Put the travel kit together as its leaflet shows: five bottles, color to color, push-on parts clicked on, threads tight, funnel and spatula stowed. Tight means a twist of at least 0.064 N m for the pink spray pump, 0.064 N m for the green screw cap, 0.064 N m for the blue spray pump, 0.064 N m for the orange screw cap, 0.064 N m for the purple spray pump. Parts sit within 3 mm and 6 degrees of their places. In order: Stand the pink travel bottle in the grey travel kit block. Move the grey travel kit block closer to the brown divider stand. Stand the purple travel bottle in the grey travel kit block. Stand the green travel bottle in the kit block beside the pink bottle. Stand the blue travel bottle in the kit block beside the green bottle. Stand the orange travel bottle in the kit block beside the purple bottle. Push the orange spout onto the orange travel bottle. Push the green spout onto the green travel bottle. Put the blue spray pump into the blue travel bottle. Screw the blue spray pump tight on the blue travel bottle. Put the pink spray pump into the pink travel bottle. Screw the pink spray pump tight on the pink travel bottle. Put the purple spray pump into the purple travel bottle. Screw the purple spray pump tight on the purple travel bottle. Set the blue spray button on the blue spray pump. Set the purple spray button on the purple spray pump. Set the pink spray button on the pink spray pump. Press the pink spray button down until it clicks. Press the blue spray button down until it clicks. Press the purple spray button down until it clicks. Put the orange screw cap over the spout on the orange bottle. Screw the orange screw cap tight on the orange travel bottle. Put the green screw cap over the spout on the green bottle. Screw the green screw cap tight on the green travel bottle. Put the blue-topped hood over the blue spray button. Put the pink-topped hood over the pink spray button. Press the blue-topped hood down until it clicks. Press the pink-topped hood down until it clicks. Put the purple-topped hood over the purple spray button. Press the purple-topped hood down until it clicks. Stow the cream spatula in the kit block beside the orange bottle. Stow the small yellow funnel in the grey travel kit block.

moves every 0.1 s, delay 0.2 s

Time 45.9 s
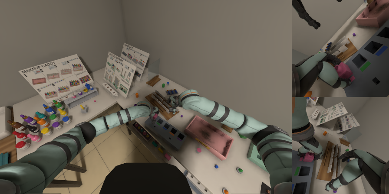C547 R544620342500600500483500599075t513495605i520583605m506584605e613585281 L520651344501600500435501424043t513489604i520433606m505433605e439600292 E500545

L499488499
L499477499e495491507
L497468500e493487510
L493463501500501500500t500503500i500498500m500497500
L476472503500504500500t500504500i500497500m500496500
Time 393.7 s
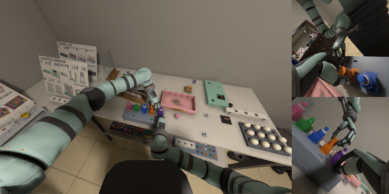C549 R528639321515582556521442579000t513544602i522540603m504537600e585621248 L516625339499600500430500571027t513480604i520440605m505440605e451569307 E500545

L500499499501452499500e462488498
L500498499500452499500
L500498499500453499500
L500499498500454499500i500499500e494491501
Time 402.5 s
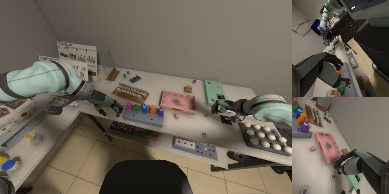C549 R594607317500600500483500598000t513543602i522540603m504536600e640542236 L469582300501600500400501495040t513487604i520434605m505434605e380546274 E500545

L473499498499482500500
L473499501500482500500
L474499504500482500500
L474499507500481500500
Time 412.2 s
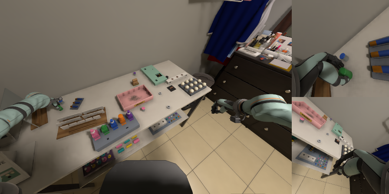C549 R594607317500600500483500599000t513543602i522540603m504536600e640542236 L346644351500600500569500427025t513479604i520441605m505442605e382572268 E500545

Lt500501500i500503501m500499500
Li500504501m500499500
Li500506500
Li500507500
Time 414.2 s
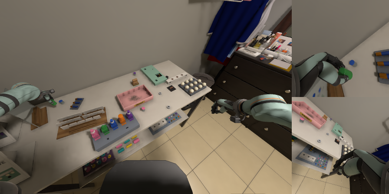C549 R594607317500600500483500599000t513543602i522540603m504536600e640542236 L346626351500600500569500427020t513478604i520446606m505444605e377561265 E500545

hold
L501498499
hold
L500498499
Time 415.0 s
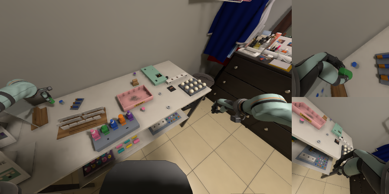C549 R594606317500600500483500599000t513543602i522540603m504536600e640541236 L346622352500600500569500427020t513478604i520446606m505444605e376560264 E500545

R501479498500500500500e500481501 L500479498e505495499
R501484499e501489501 L501484499e507496501
R501492500e502498501 L501493500e507501502
Re501501501 Lt501493499i499505499m500504499e505504502
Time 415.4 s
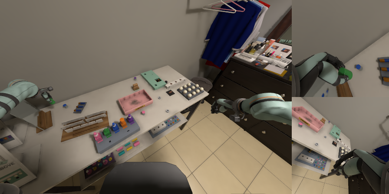C547 R594606321500600501483499599000t513542602i522540603m504535600e639539241 L346622356500600500568500427020t513478604i520446606m505444605e379567267 E500545

hold
hold
hold
R500498498
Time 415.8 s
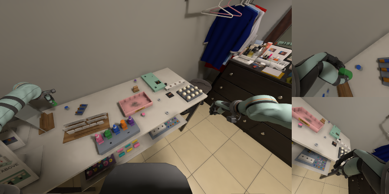C547 R594608322500600500483500599000t513542602i522540603m504535600e639541241 L346625356500600500569500427021t513478604i520446606m505444605e380570268 E500545

B494500501
B482499504
R501497496500500500500 B471499507
B471499507
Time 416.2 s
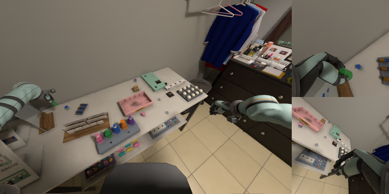C548 R594609321500600500483500599000t513542602i522540603m504535600e639540238 L346625355500600499569500427021t513479605i520446606m505444605e379570264 E500545

B482499504
hold
hold
hold
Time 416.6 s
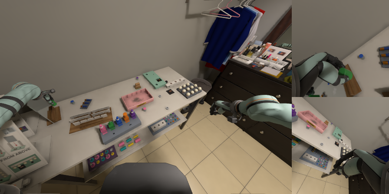C546 R594607323500600501483499598000t513542602i522540603m504535600e639540247 L346623358500600501569501427021t513479605i520446606m505444605e379570272 E500545

hold
hold
hold
R500497493
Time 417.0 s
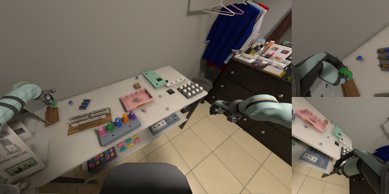C547 R594609321500600499483501599000t513542602i522540603m504535600e639541239 L346625355500600499569500427021t513479605i520446606m505444605e380570265 E500545

hold
hold
R499501503 L502500502
R491502501501500500500 L510499497
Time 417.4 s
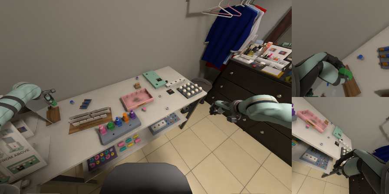C547 R594608322500600500483500599000t513542602i522540603m504535600e639541243 L346624357500600500569500427021t513479605i520446606m505444605e380570269 E500545

R481505499503500501500 L519497491
R470509500506500501500 L530496487
R462512503507500501500 L541497486t502490498m500504498
R456514505508500501500i502501500 L547498486
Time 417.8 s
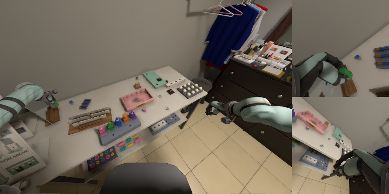C547 R586611323499600504483495598000t513542602i522540603m504535600e640553244 L354624353499600500569501427021t513479605i520446606m505444605e377569262 E500545

R452515506508500502500 L550499486t501488497i499506498m500505498
R451516507509500502500 L551499485
R451515506509500502500 L551498484499501499500
R450515504508500502500 L551498483t501489497
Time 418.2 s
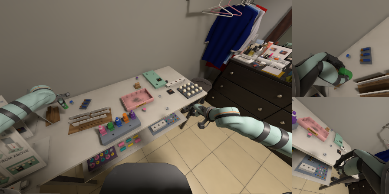C547 R565619326497599517483483597000t513542602i522541603m504535600e631580253 L375624347499600500569501427020t513478605i520446606m506445604e375569257 E500545

R450515504509500501500 L551498483
R451516504509500501500 L551498484
R451516505508500502500e459534509 L551498484
R452516505508499502500e460527509 L552499485
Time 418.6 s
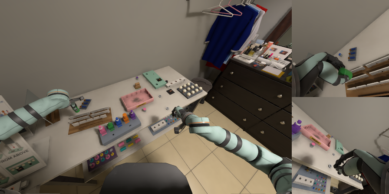C547 R546625329496596528484472595000t513542602i522541603m504535600e619598258 L395624341499600500568501427020t513478604i520446605m506445604e376571258 E500545

R452517505509499502500e460523508 L552498485
R452517505509500502500e459520507 L552498484
R452516505508500502500e459516507 L552498484500501500500
R452517505508499502500e459512508 L551498484
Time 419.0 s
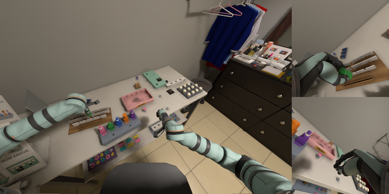C547 R523633332494592540485460590000t513542602i522541603m504535600e600611262 L418623335500600500568500427020t513478604i520446605m506445604e380578263 E500545

R452518505508499502500e459509508 L550499485
R454517506508500502500e459506508 L543503487
R458517505507500502500e461503507 L532507490
R472519503505499501500 L518511494t500491498i499504499m499504499
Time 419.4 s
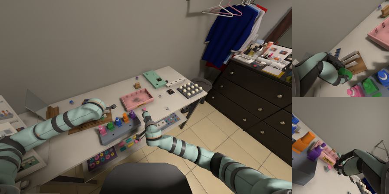C547 R501640335492586551486448584000t513542602i522541603m504535600e581618266 L440624328499600500567501426020t513478604i520446605m506445604e390587272 E500545

R487521501 L507513497t500492498i500503499m499503499
R496518500 L502508498
R501513500 Li500504499
R502511500500500501500
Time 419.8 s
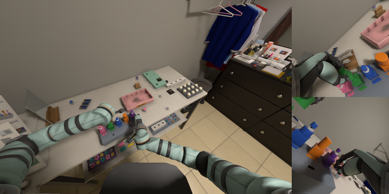C547 R490649337491582556486443581000t513542602i522541603m504535600e567619267 L447630326500600500567500426020t513478604i520446605m505444605e397593275 E500545

R502509499
R502505499
Rt494493502i502498500
hold
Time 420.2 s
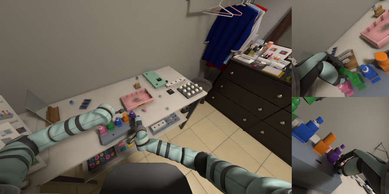C547 R490653337490582557486442581000t513542602i522541603m504536600e567619267 L446630326500600500567500426020t513478604i521446606m505444605e396593275 E500545

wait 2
Ri502498499
L501499499
L502499499
Rm499505503
hold
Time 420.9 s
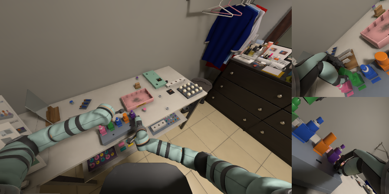C547 R490653337490582557486443581000t513543602i522540603m504536600e567619267 L447630326500600500567500426020t513478604i521446606m505444605e397593275 E500545

hold
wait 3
L499501498500500499500
L498503496
L499505497
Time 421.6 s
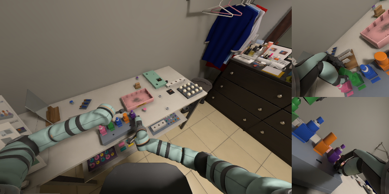C547 R490653337490582557486443581000t513542602i522540603m504536600e567619267 L447630326500600500567500426020t513478604i521446606m505444605e397593275 E500545

L500506498
L501507499
L501507500
L501505499
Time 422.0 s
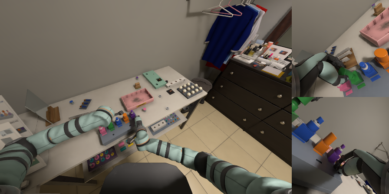C547 R490653337490582557486443581000t513542602i522540603m504537600e567619267 L446633325501600500568500426020t513478604i521446606m505444605e396593273 E500545

L501504499
L501503499
L501503499
L501503499
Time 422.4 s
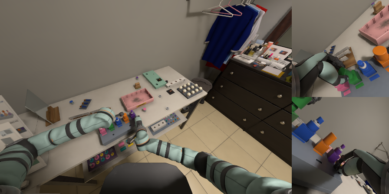C547 R490653337490582557486443581000t513542602i522540603m504537600e567619267 L446636325501600500567500426020t513478604i521446606m505444605e396594272 E500545

L501503500
hold
hold
L501499499
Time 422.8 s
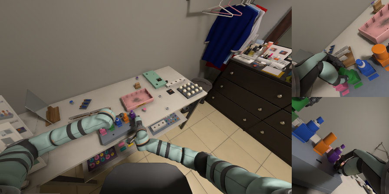C547 R490653337490582557486443581000t513542602i522540603m504537600e567619267 L446638325501600500567500426020t513478604i521446606m505444605e396595272 E500545

hold
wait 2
L501499499500502501500
L501499499500509501500
L501499500500517500500
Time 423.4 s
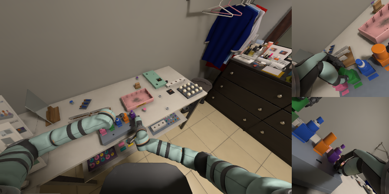C547 R490653337490582557486443581000t513542602i522540603m504537600e567619267 L446638325500600500567500426020t513478604i521446606m505444605e396595272 E500545

L500499500500528500500e477473495
Rt495493501 L500499499500536500500i498505498m501504498
L501499499500540499500t500490498i498506499
L501499499500541499500t500489497m500505498
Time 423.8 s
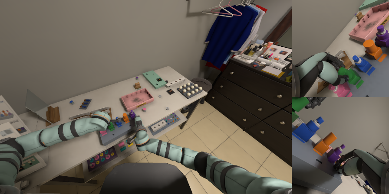C547 R490653337490582557486443581000t513542602i522540603m504537600e567619267 L446638325499600500539500408020t513478604i521446606m505444605e390588271 E500545

L500499499500540500500m500504499
L500499499500540500500
L501499499499541499500
L501499499499540499500
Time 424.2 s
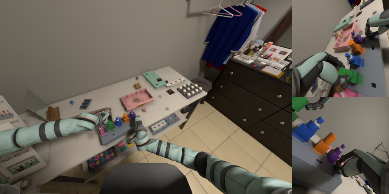C547 R490653337490582557486443581000t513542601i522540603m504536600e567619267 L446638325499600500479500402020t513478604i520446606m505444604e381575267 E500545

L500499499499539500500
L500499499499537500500
L500499500500535499500
L499499501500533500500
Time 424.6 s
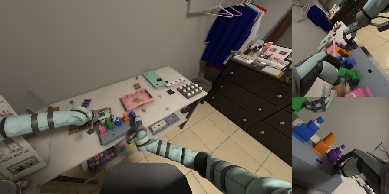C547 R490653337490582557486443581000t513542601i522540603m504536600e567619267 L446638325499600499426499432020t513478604i520446606m506444604e378561269 E500545

L500499500500534500500
Rt494493502 L501499499499538500500
L501499499499540500500
L501499499499540499500
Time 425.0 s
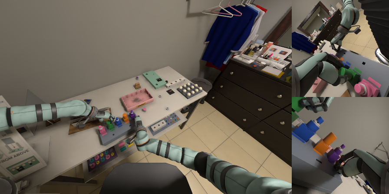C547 R490653337490582557486443581000t513542601i522540603m504537600e567619267 L446638325499600500402499479020t513478604i520446606m506444604e381557275 E500545

L502499499499540500500e518510522
L502499499500541501500
L501499500500541501500
L501498500499540501500
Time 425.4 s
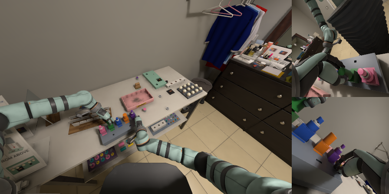C547 R490653337490582557486443581000t513542602i522540603m504537600e567619267 L446638325500600500408500540020t513478604i520446606m506444604e387563283 E500545

L501498499499536501500e522501521
L501499499500528501500
L501499499500518501500t500494499i500504499m500503499
L501498500500508500500t500499500i500501500m500501500
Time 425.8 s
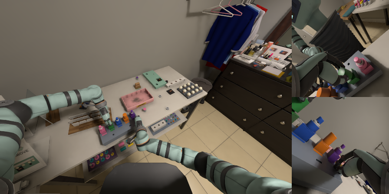C547 R490653337490582557486443581000t513542602i522540603m504536600e567619266 L446638325501600500444501583020t513478604i520446606m506444605e396564292 E500545

Lt500501500i500499500m500499500
L501499499t500501500i500498500m500498500
L501499499500500501500t500502500i500497500m500497500
Lt500502500i499497500m500497500
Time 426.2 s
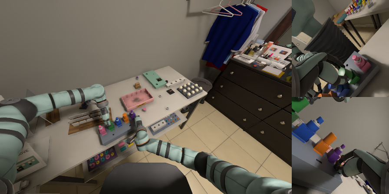C547 R490653337490582557486443581000t513542602i522540603m504536600e567619267 L446638325501600500454501589023t513480604i520444606m506443605e399565294 E500545

Lt500503500i499497500
Lt500501500i500495499m500499500
Li500497499
hold
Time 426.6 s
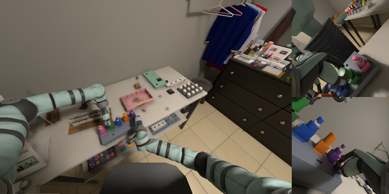C547 R490653337490582557486443581000t513542602i522540603m504536600e567619266 L446638325500600499454500589029t513482604i519441606m506440605e399565294 E500545

hold
hold
L501499499500489500500i501500500
L501499499500477500500m500499500
Rt494493502 L500498499501466500500
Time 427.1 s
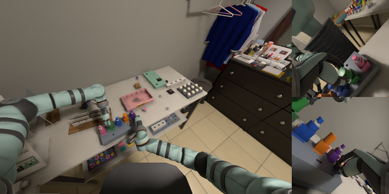C547 R490653337490582557486443581000t513542602i522540603m504536600e567619266 L446638325500600499452500588029t513482604i519439605m506440605e399565294 E500545

L500498499501456500500e475494477
L500499499500452499500
L500499499500451499500
L501498499500451500500
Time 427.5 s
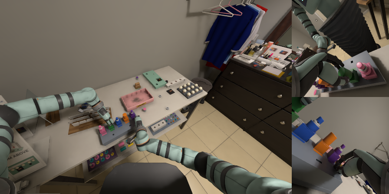C547 R490653337490582557486443581000t513542602i522540603m504537600e567619266 L446638325499600500412500548030t513482604i520439605m506439605e391563287 E500545

L501499499500453500500e485482482
L501499500501459500500
L501498500501465500500
L502498498500469499500e495492493
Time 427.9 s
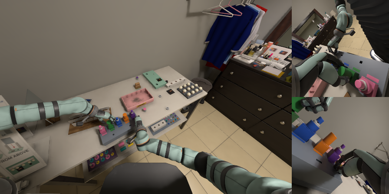C547 R490653337490582557486443581000t513542602i522540603m504537600e567619267 L446639325499600499403499477030t513482604i520439605m506439605e382558277 E500545

L503498497500469499500e492514483
L502499499500466500500
Ri503499500 L500499501501463500500
Rm498505504 L500499501501458501500
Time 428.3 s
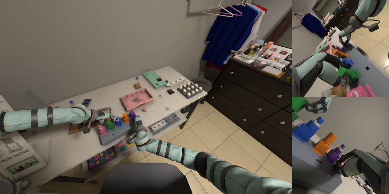C547 R490653337490582557486443581000t513542602i522540603m504537600e567619267 L446639324500600498425499434030t513482604i520439605m506439605e379556272 E500545

L500498501501453501500
L500498501501451501500
L501499500501451501500
Ri502499499 L501499500501451501500
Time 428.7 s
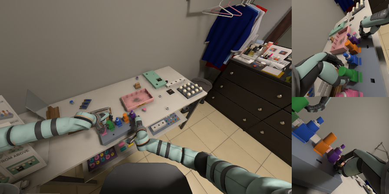C547 R490653337490582557486443581000t512541602i522540604m503537600e567619267 L446638325501600499482499402030t513482604i520439605m506439605e379570266 E500545

L501499500500453501500
L501499499500463501500
Ri502499500 L501499499500474502500
L501499499500487502500
